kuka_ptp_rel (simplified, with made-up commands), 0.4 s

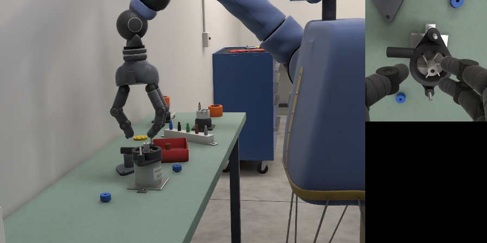R joints 136 1 -110 108 -53 40 29, 560 213 146, -4 2 -100, -99 13 4, 40, tips 0 -34 178, 15 28 178, -15 28 178. Torso joints 506. Base. Camera 337 1512 435, 9 -98 -20, -100 -8 -4

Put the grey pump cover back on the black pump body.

PTP_REL {A1 0.36, A2 4.96, A3 -4.76, A4 3.04, A5 0.56, A6 -2.42, A7 -5.10}
GRIP(33.4)
SET_thumb({thumb_x 0.0, thumb_y 1.1, thumb_z -0.3})
